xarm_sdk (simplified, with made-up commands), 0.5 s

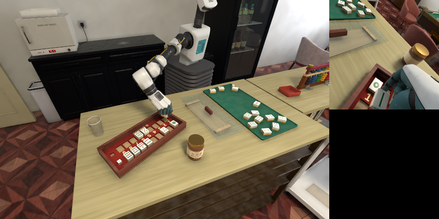R 462 -628 85, -11 17 -98, 97 25 -7, 21, tips 15 21 124, 15 70 125, 7 45 63, -10 43 56, -22 42 51. Base. Camera 1013 -1027 611, -65 47 -60, 60 80 -3
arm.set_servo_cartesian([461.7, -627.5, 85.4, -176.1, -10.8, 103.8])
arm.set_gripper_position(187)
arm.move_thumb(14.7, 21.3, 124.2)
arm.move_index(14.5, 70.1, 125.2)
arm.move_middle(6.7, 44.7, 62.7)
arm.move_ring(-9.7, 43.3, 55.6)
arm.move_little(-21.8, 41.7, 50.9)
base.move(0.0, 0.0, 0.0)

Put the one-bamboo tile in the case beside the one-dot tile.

arm.set_servo_cartesian([461.4, -627.9, 85.4, -176.1, -10.9, 103.8])
arm.set_gripper_position(54)
arm.move_thumb(15.4, 35.3, 121.3)
arm.move_index(16.4, 56.2, 121.4)
arm.move_middle(6.7, 44.4, 62.9)
arm.move_ring(-9.8, 43.6, 55.5)
arm.move_little(-21.5, 41.7, 50.9)
base.move(55.6, 66.9, -6.1)
